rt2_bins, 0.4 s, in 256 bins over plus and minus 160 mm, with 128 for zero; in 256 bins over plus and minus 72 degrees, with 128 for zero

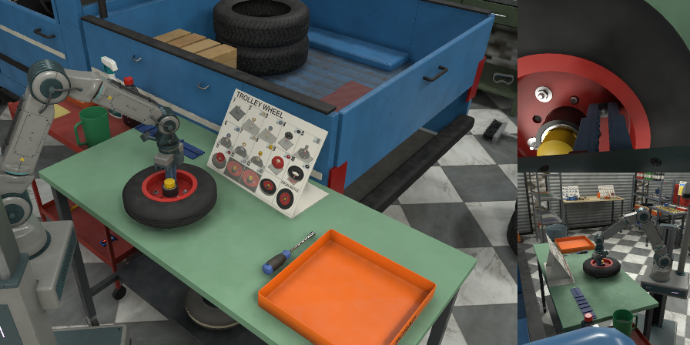R 232 -450 953, 0 0 -100, 89 -45 0, 9. Base. Camera -1163 -579 1939, 82 -9 -57, -10 -99 1

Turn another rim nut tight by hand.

0 128 128 129 127 128 39 255 128 128 128
